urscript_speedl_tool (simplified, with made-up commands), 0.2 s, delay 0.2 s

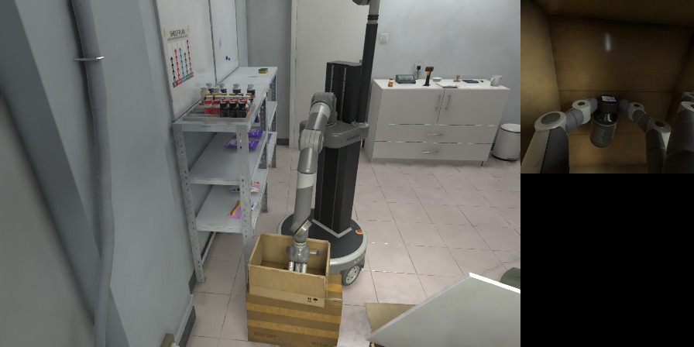R 161 1170 1177, -2 100 -6, -24 -7 -97, 32, tips 0 -28 176, 30 123 159, 0 27 179, -30 125 157. Base. Camera 1577, -1 46 89, 100 3 0

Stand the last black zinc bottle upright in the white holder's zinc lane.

speedl(in_tool([-0.004, 0.006, -0.060, 0.03, 0.08, 0.01]), a=5)
rq_move(228)
set_thumb([0.000, 0.000, 0.000])
set_index([0.000, -0.012, 0.016])
set_middle([0.000, 0.000, 0.000])
set_ring([0.000, -0.017, 0.011])
set_base([0.000, 0.000, 0.00])
